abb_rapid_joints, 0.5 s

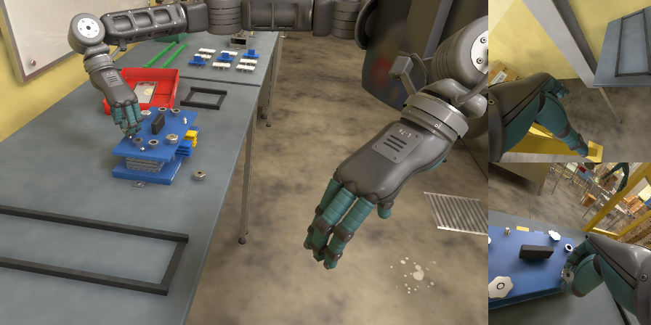R joints 84 47 -86 53 124 -91 -96, 597 -358 96, -1 0 -100, -21 98 0, 22, tips 14 28 124, 23 66 125, 6 64 125, -10 44 55. L joints 59 56 -39 126 57 -98 51, 496 235 229, 0 0 -100, -100 0 0, 96, tips 15 12 123, 21 -106 124, 4 -106 125, -12 -107 122. Torso joints 263. Base. Camera 792 433 533, -46 -69 -56, -85 53 5
T_ROB_R: MoveAbsJ [83.5,47.0,-85.7,53.3,123.7,-91.5,-96.4], vmax, fine, tool0;
T_ROB_R: g_MoveTo 22.0;
T_ROB_R: Set_thumb [14.1,28.1,124.3];
T_ROB_R: Set_index [23.2,66.0,125.2];
T_ROB_R: Set_middle [5.7,64.1,124.8];
T_ROB_R: Set_ring [-9.9,43.6,55.3];
T_ROB_L: MoveAbsJ [58.5,56.1,-39.1,126.0,57.1,-98.1,51.3], vmax, fine, tool0;
T_ROB_L: g_MoveTo 96.0;
T_ROB_L: Set_thumb [15.1,12.0,123.1];
T_ROB_L: Set_index [21.1,-105.7,124.2];
T_ROB_L: Set_middle [4.0,-106.2,125.3];
T_ROB_L: Set_ring [-12.5,-106.9,121.5];
Set_torso [262.6];
Set_base [0.0,0.0,0.0];

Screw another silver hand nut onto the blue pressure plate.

T_ROB_R: MoveAbsJ [83.2,46.9,-85.7,53.2,123.6,-91.2,-96.6], vmax, fine, tool0;
T_ROB_R: g_MoveTo 6.3;
T_ROB_R: Set_thumb [17.1,53.1,115.8];
T_ROB_R: Set_index [21.5,51.7,120.5];
T_ROB_R: Set_middle [5.7,53.4,120.7];
T_ROB_R: Set_ring [-9.9,43.7,55.4];
Set_base [-0.1,0.1,0.0];
